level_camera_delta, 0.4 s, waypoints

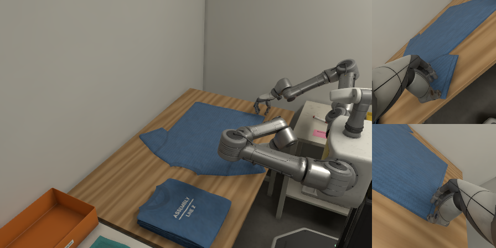R 482 1026 1752, 0 100 0, -90 0 44, 31, tips 15 27 134, 24 74 135, 7 75 135, -11 75 131. L 375 1026 1249, 0 100 0, 81 0 -59, 31, tips 15 -27 134, 24 -74 135, 6 -74 135, -11 -75 131. Base. Camera 1073, 0 54 84, 100 1 0

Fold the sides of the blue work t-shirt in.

R496529498500500500501t500500500i500500500m500499500r500500500 L495529499500500501501t500500500i500500500m500500500r500500500 B500500500
